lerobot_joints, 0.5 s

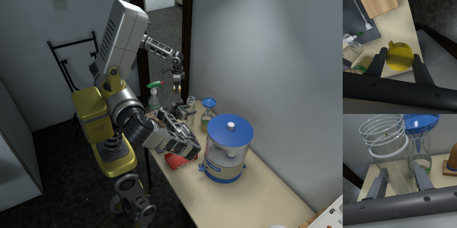R joints 45 8 -92 95 -25 -81 91, 474 68 185, 93 12 -34, 12 -99 -1, 47. L joints 103 44 -120 94 -82 68 13, 476 237 226, 0 0 -100, 54 84 0, 49. Torso joints 483. Base. Camera -144 -829 1151, 35 65 -68, 87 -48 -1
{"right_j1.pos": 45.3, "right_j2.pos": 7.9, "right_j3.pos": -91.6, "right_j4.pos": 94.9, "right_j5.pos": -25.1, "right_j6.pos": -81.1, "right_j7.pos": 91.0, "right_grip.pos": 43, "left_j1.pos": 102.9, "left_j2.pos": 43.8, "left_j3.pos": -120.3, "left_j4.pos": 93.6, "left_j5.pos": -81.5, "left_j6.pos": 68.3, "left_j7.pos": 12.9, "left_grip.pos": 44, "t1.pos": 483.3, "forward.pos": 0.0, "left.pos": 0.0, "turn_left.pos": 0.0}

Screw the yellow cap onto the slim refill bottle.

{"right_j1.pos": 45.3, "right_j2.pos": 7.9, "right_j3.pos": -91.6, "right_j4.pos": 94.9, "right_j5.pos": -25.1, "right_j6.pos": -81.1, "right_j7.pos": 91.0, "right_grip.pos": 34, "left_j1.pos": 109.9, "left_j2.pos": 33.3, "left_j3.pos": -119.2, "left_j4.pos": 95.1, "left_j5.pos": -74.1, "left_j6.pos": 71.4, "left_j7.pos": 66.0, "left_grip.pos": 36, "t1.pos": 483.3, "forward.pos": 0.1, "left.pos": 0.0, "turn_left.pos": 0.0}
